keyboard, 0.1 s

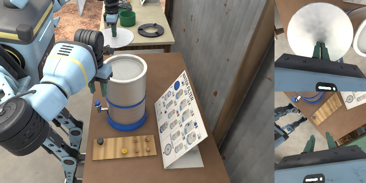R -148 533 554, -1 100 0, 93 1 -38, 37. L -129 559 1029, 0 100 0, -7 0 -100, 5. Base. Camera 962, -1 69 72, 100 1 0

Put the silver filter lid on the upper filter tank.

L> d5 r4 s25 e1 x5
